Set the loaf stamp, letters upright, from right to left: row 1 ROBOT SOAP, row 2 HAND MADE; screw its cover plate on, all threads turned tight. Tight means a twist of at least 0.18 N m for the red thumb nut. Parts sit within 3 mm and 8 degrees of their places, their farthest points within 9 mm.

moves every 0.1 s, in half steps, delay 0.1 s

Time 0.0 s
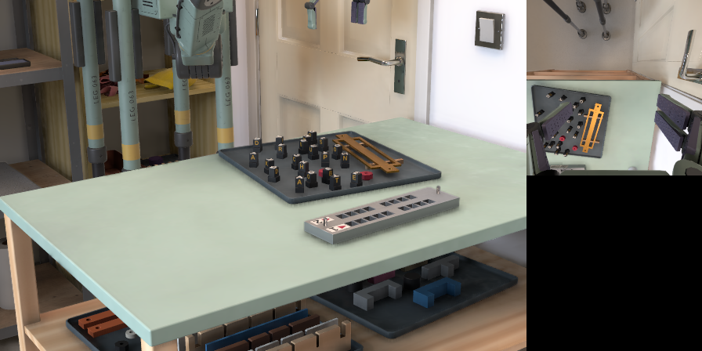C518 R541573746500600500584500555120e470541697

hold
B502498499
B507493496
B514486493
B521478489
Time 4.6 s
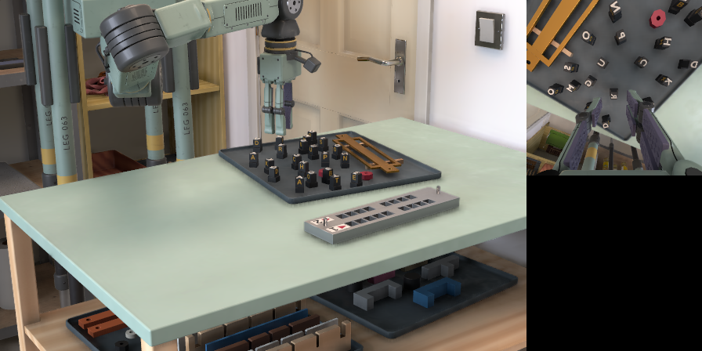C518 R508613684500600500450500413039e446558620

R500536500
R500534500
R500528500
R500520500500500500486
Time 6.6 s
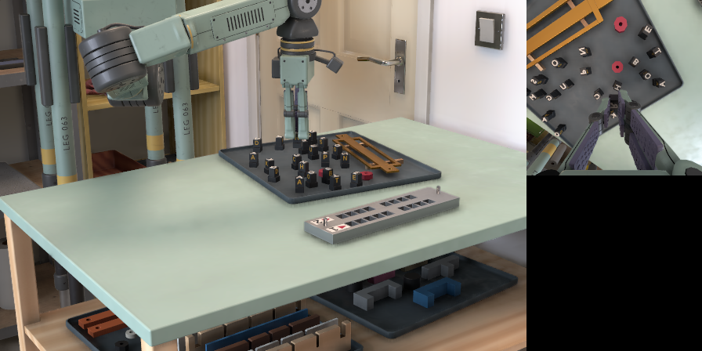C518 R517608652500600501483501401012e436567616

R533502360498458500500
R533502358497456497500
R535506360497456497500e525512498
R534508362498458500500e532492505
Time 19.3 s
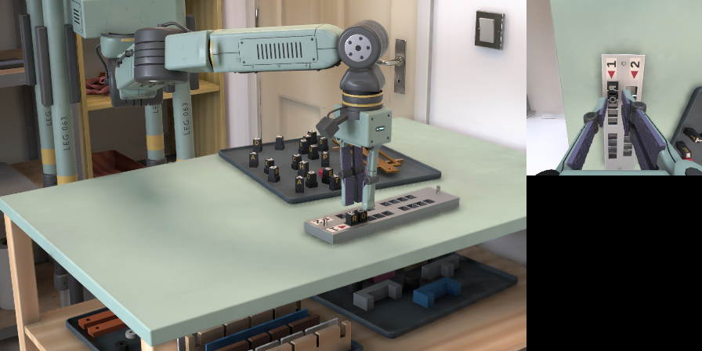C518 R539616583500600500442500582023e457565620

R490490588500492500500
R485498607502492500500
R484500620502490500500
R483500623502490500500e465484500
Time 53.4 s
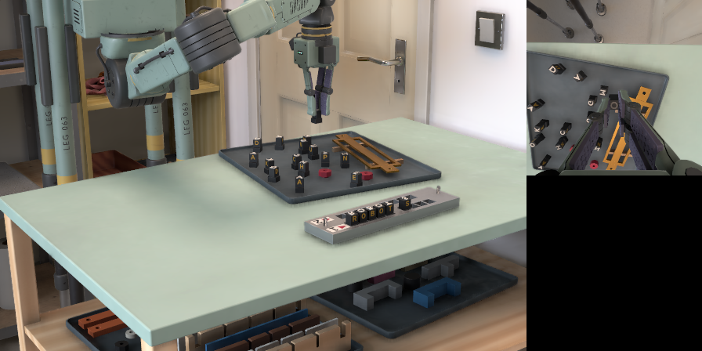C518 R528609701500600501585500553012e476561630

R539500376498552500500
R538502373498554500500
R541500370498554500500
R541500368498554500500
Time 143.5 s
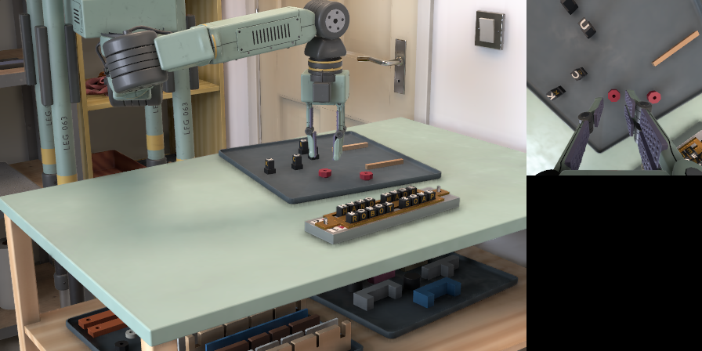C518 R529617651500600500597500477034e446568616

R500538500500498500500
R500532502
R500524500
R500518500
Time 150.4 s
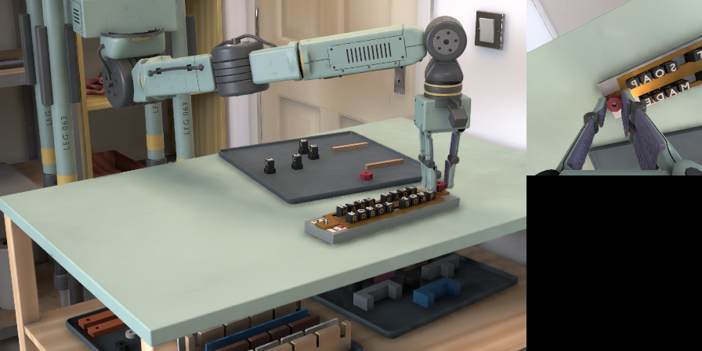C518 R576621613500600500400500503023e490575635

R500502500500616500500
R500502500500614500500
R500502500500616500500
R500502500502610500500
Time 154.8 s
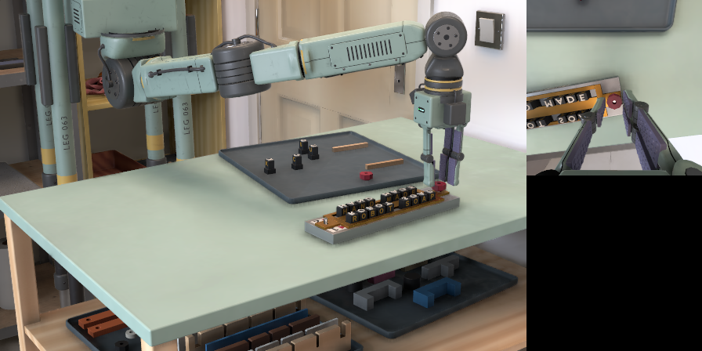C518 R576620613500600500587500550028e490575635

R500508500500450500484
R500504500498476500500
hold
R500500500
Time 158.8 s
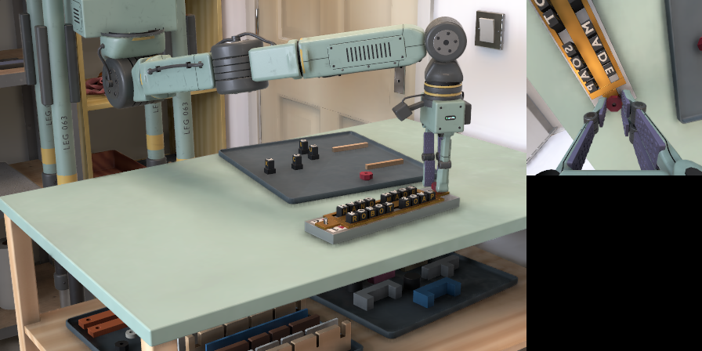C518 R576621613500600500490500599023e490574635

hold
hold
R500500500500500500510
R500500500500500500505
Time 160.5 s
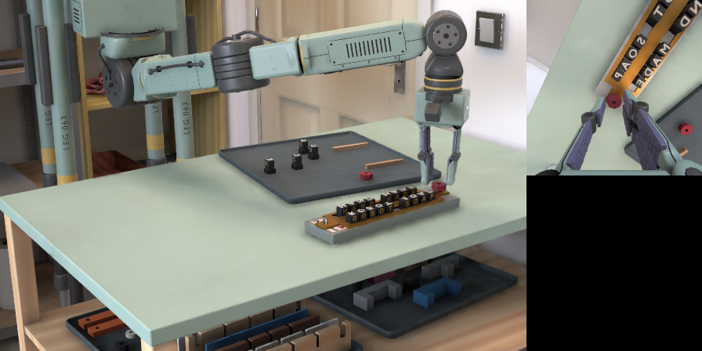C518 R576619613500600500404500530028e490573636

R502500500500388500500
R502500500500386500500
R500500500500388500500
R500500500500388500500
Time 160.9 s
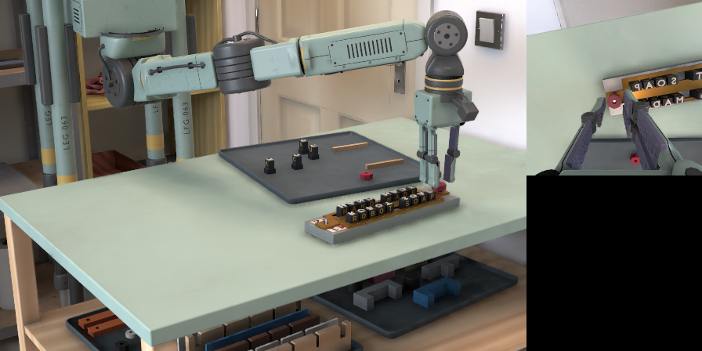C518 R576619613500600500418500442028e491574636

R500500500500390500500
R500500500500390500500
R500500500500388500500
R500500500500386500500
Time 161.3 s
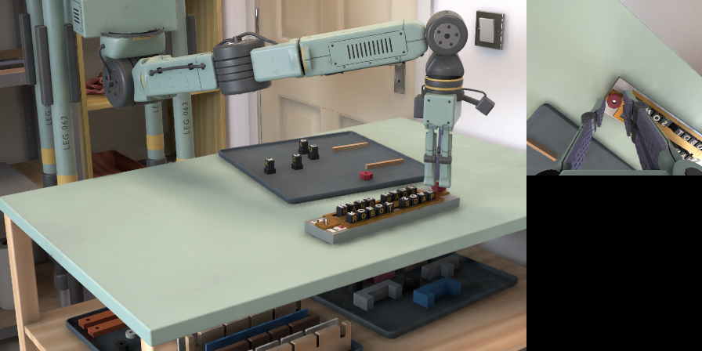C518 R576619613500600500475500403028e491574636

R500500500502388500500
R498500500502388500500
R500500500500388498500
R500500500500386498500
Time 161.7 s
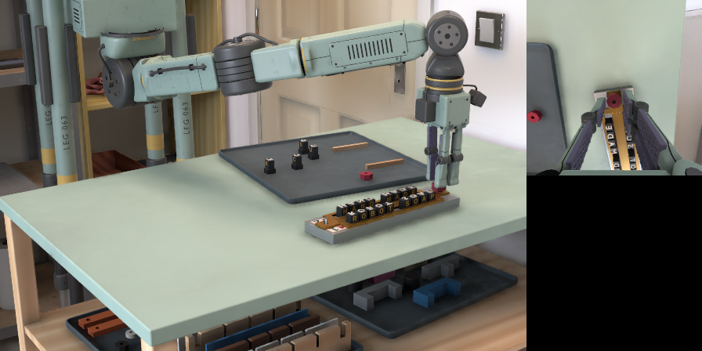C518 R576619613499600501553501415028e491575636

R500500500500388500500
R500500500500388500500
R500500500500386500500
R500502500500386500500
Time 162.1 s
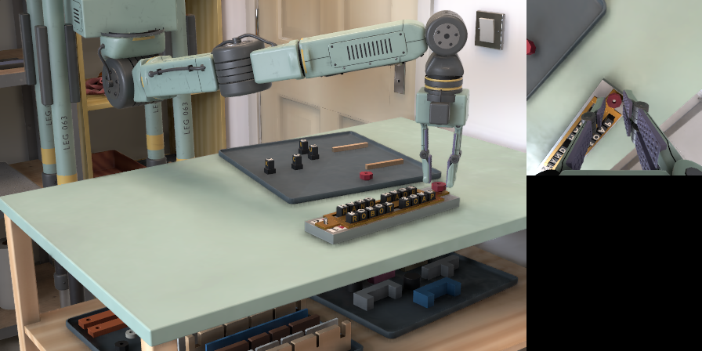C518 R576619613500600500599500489028e491575635

R500508500500388500500
R500514500500394500500
R500514500500420500500
R500510500500450500484
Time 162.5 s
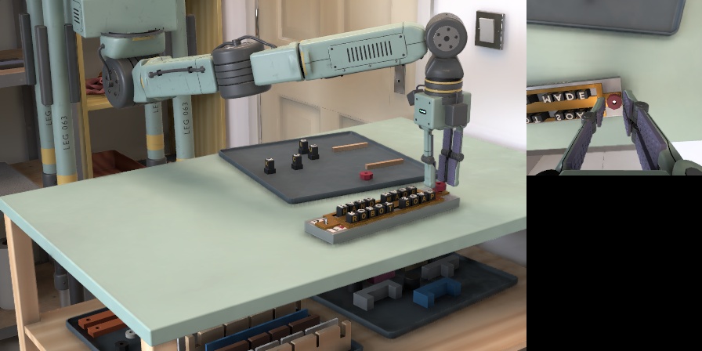C518 R576620613500600500583500556028e490576635

R500504500500476500500
hold
hold
hold
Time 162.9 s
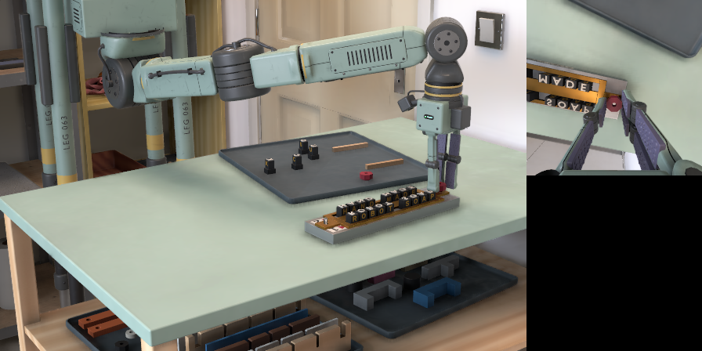C518 R576621613500600500568500573023e490576635

hold
hold
hold
R500500500500504500500
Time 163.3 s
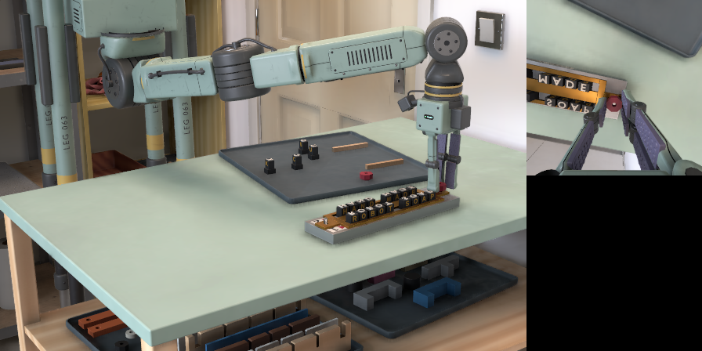C518 R576621613500600500568500573023e490576635

R500500500500528500500
R500498500500558500500
R500500500500588500500
R500500500500606500500
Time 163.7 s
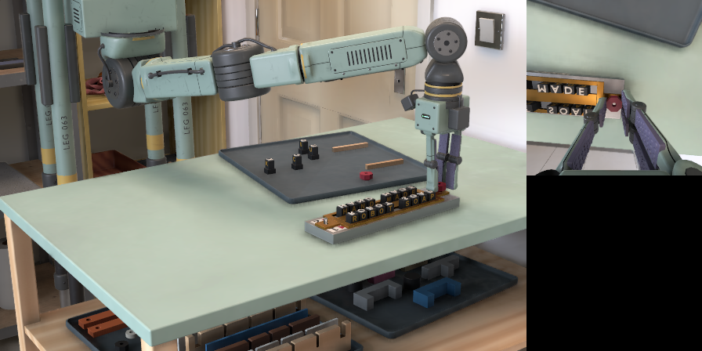C518 R576621613500600500586500551023e490576635

R500500500500612500500
R500500500500612500500
R500500500500616500500e502508499
R500500500500614500500
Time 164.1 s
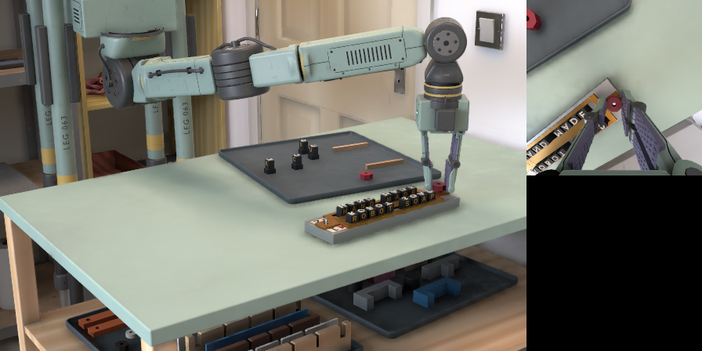C518 R576622613500600500599500483023e490576635

R500500500500614502500
R500500500500618502500
R500500500500614500500
R500500500500614500500
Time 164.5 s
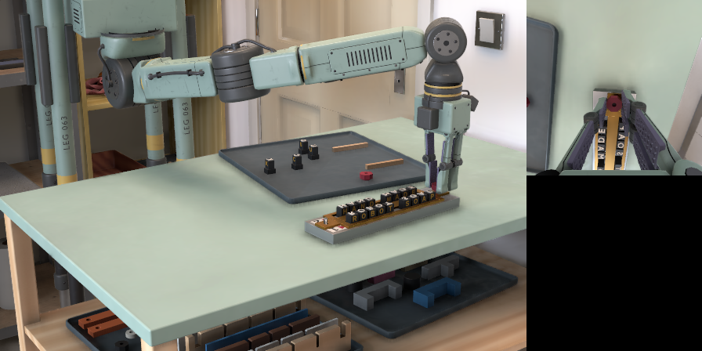C518 R576622613500600500545500411023e490577634

R500500500500614500500
R500500500500614500500
R500500500500616500500
R500500500500614500500
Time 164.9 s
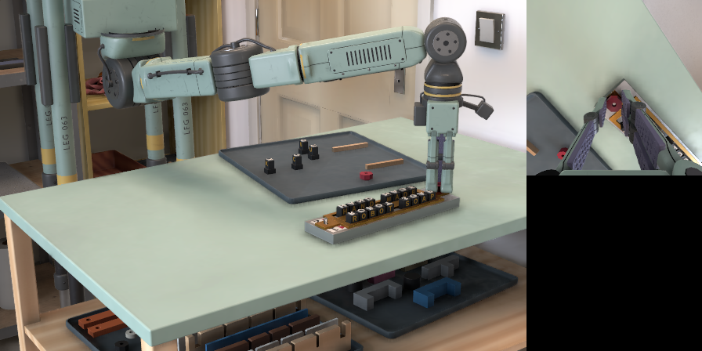C518 R576622613500600500475500403023e490576634

R500500500502614500500
R500500500502614500500
R500500500500616500500
R500500500500614500500
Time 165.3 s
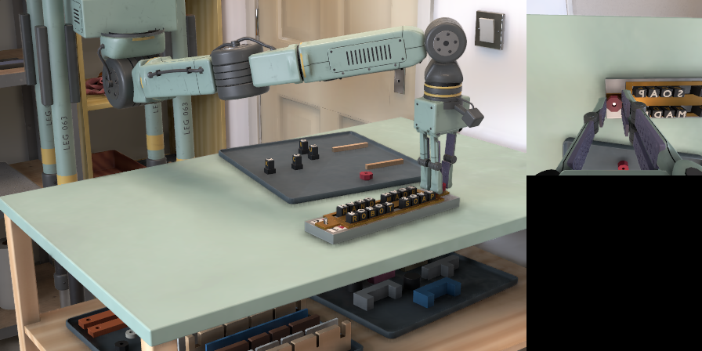C518 R576622613500600500407500462023e490576634

R500500500500614500500
R500500500500616500500
R500500500502616500500
R500500500502616500500
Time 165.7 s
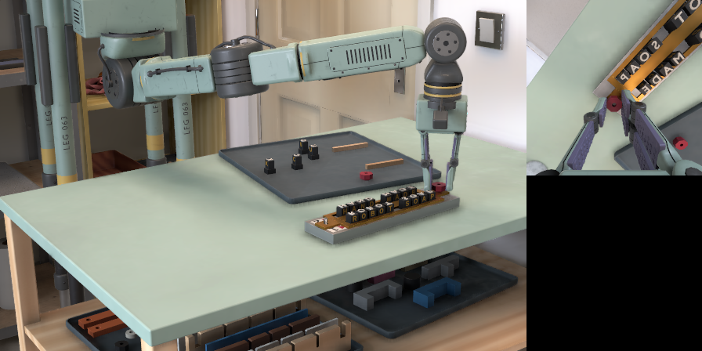C518 R576622613500600500405500533023e490575635

R500500500500614500500
R500500500500614500500
R500500500502600500500
R500500500502580500500
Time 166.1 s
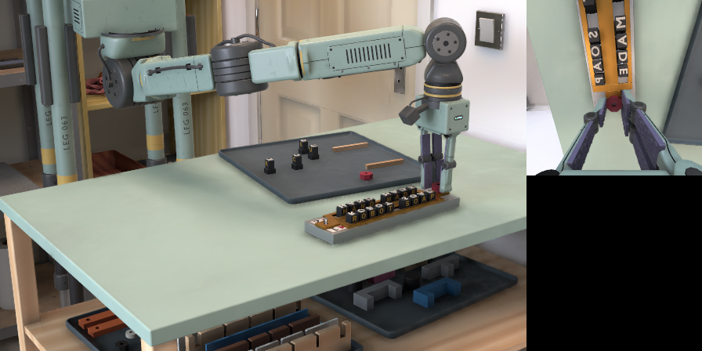C518 R576622613500600500468500595023e490574635

R500498500500546500500
hold
hold
hold
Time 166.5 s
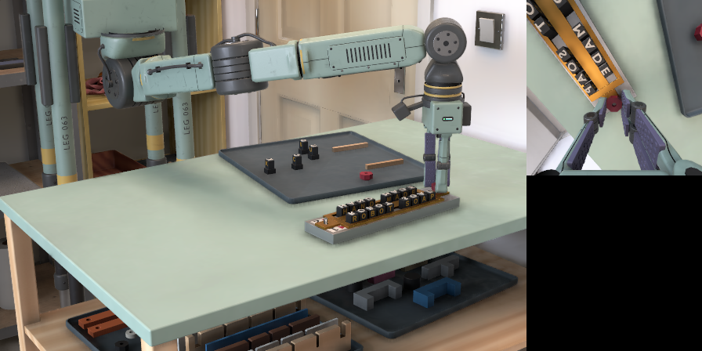C518 R576622613500600500496500600023e489574635

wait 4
R498496500500500500510
R498496500500500500505
hold
R500502500
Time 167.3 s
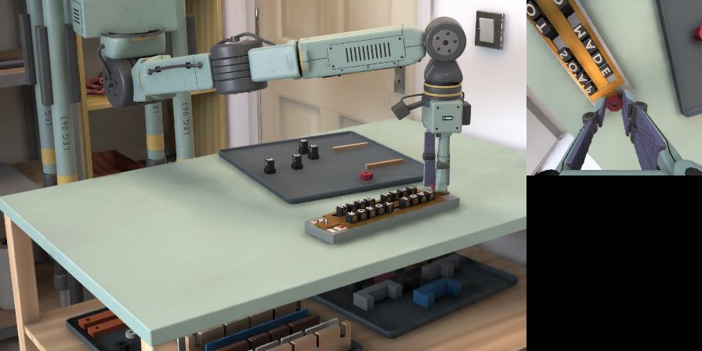C518 R576621613500600500496500600028e489574635

R502498500502494500500
R502488500502480500500
R500482500500452500500
R500486500498418500500
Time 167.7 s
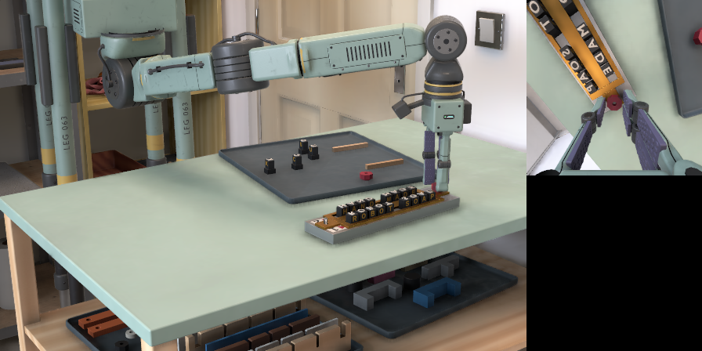C518 R576620613500600501490499599028e490574635

R500494500500396500500
R500500500500388500500
R500500500500386500500
R500500500500384500500
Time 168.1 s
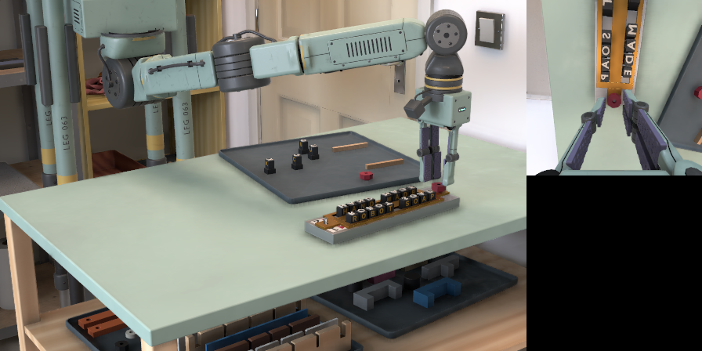C518 R576618613500600501430500572028e490573636

R500500500500386500500
R500502500500386500500
R500500500500386500500
R500500500500386498500
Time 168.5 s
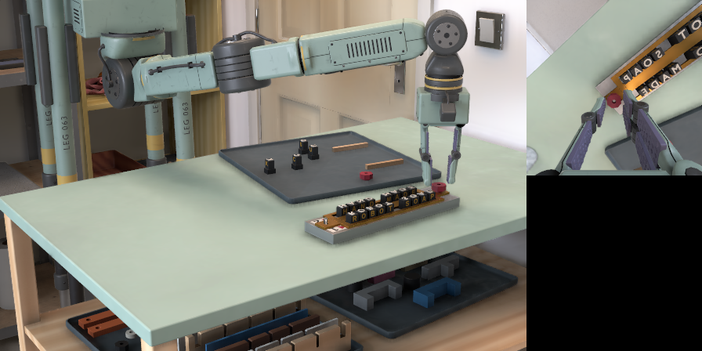C518 R576618613500600500400500498028e491574636

R500500500500386498500
R500500500500384500500
R502500500500386500500
R500500500500386500500
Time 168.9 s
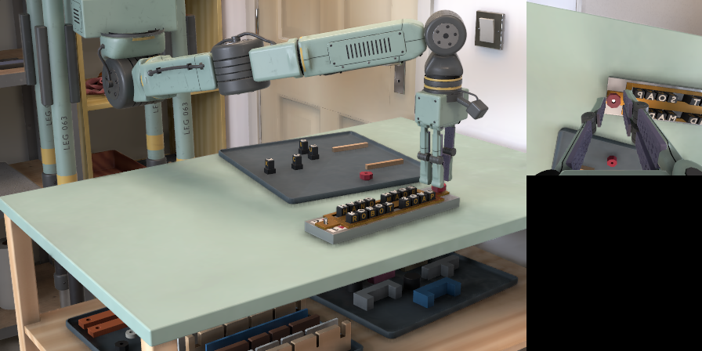C518 R576618613500600500434500425028e490574636

R498500500500386500500
R500500500500386500500
R500504500500386500500
R500512500500388500500
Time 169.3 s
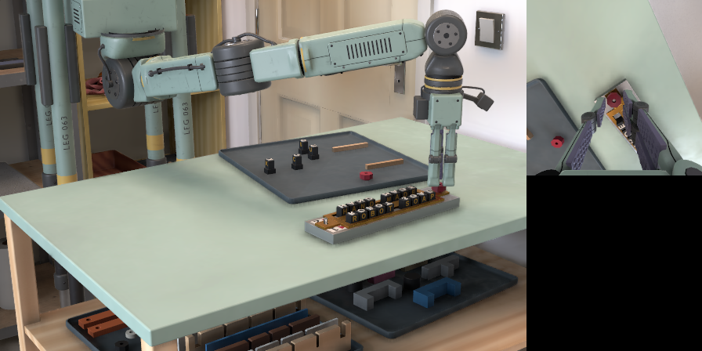C518 R576618613500600500520500402028e491575636

R500516500500404500500
R500514500500434500500
R500508500500464500484
hold
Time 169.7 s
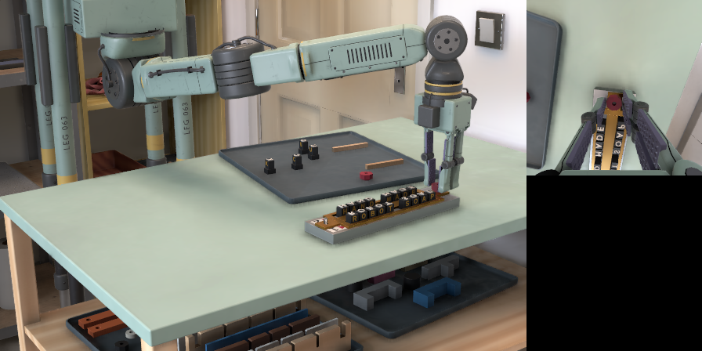C518 R576621613500600500572500430028e490576635

hold
hold
hold
hold
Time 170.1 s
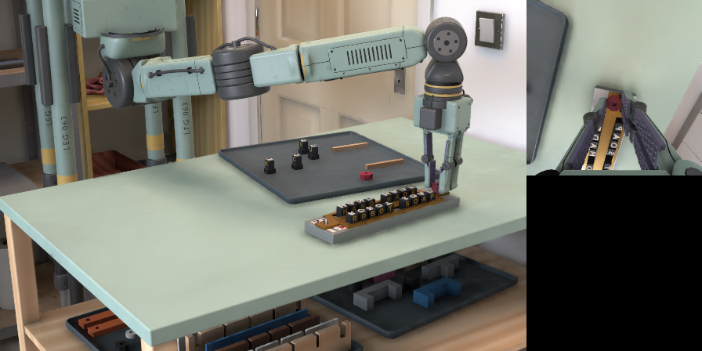C518 R576621613500600500574500433023e490576635

hold
hold
R500500500500510500500
R500500500500528500500
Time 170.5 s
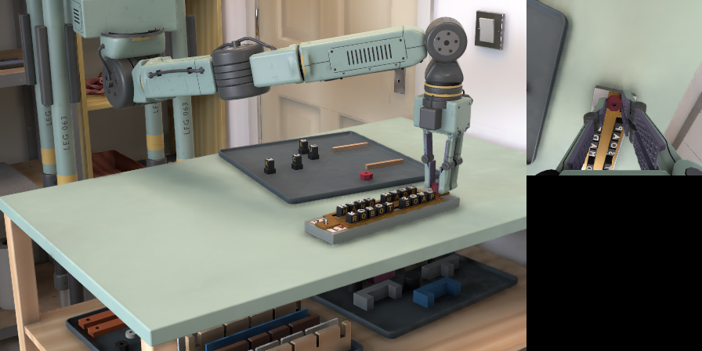C518 R576621613500600500574500432023e490576635

R500500500500556500500
R500502500500588500500
R500502500500606500500
R500504500500612500500
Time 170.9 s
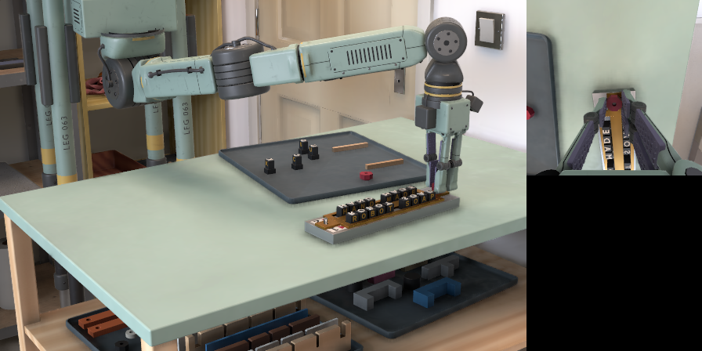C518 R576621613500600500543500410023e490576635

R500506500500616500500
R500508498500618500500
R500510498500614500500e503510497
R500512498500614500500
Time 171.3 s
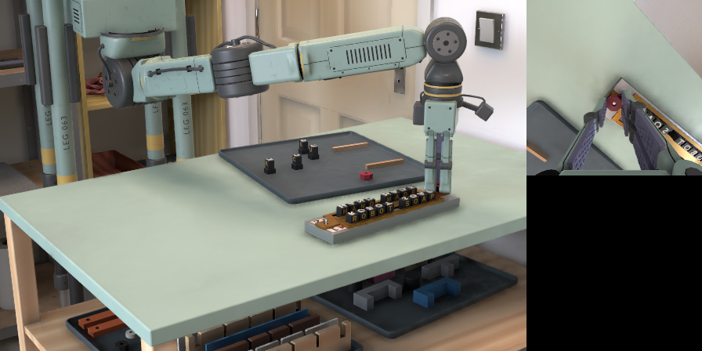C518 R576621613500600500463500407023e490575635

R500512498500614500500
R500512498500616502500
R500512498500602502500
R500512498500576500500
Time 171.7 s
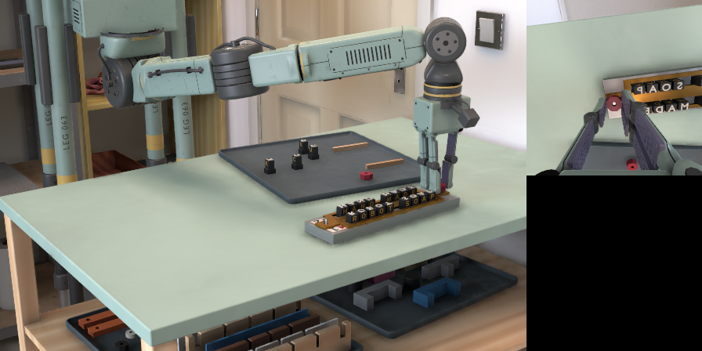C518 R576622614500600500404500473023e490576635

R500512498500548500500
hold
hold
hold
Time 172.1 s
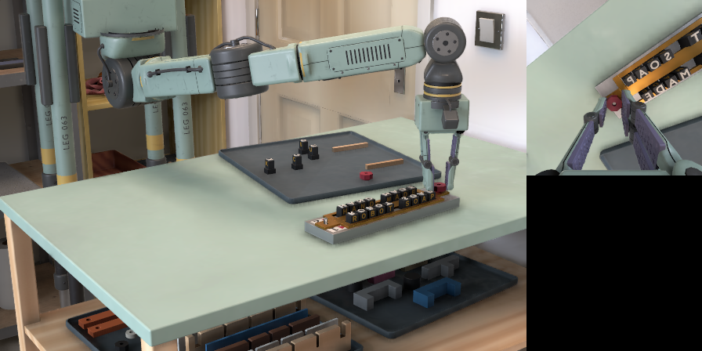C518 R576622614500600500400500500023e490576634

R500512498500508502500
R500512498500516502500
R500512498501518502500
R500512498502518500500
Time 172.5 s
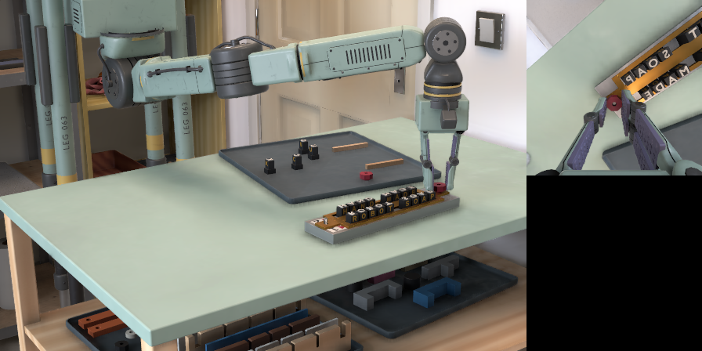C518 R576622614500600500400500506023e490576635

R499512498500512500500
hold
hold
R500512498500512502500
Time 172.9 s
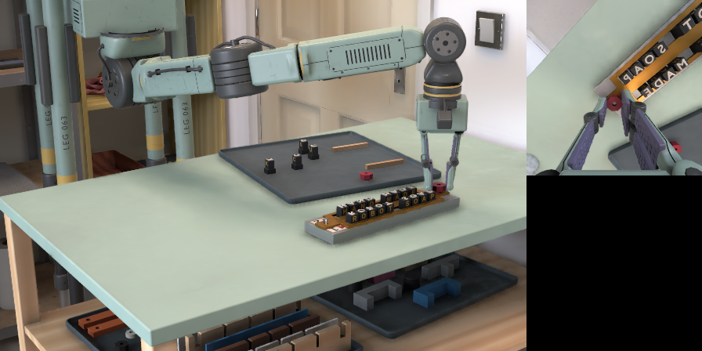C518 R576622614501600500401501513023e490576634

R500512498501520502500
R501512496501524502500
R499512496500522500500
R499512498500516500500
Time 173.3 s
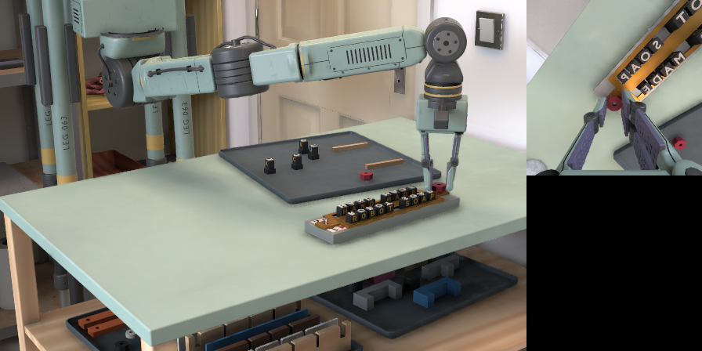C518 R576622614500600500403500523023e490576635

hold
hold
R499512498500510502500
R499512498500516502500
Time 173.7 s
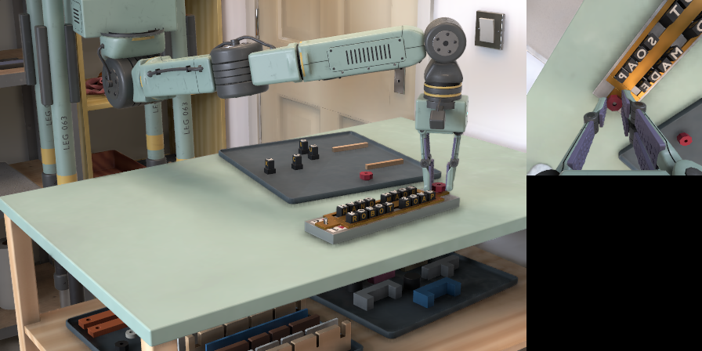C518 R577622614501600500404500529022e490576635

R499512498500520502500
R499512498502520500500
R499510498502514500500
hold
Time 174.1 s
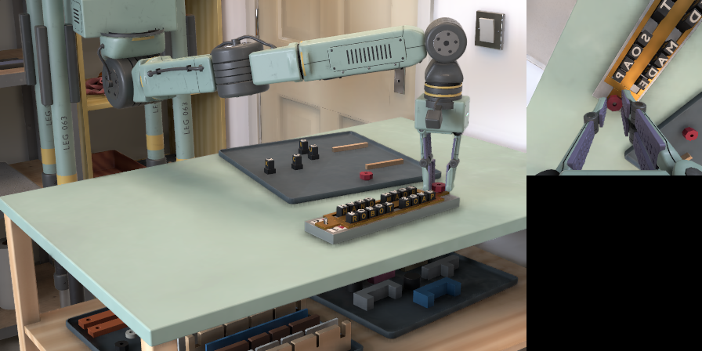C518 R577622614500600500408500539023e490575635

hold
R499510498500510502500
R499510498500518502500
R499510498500520500500
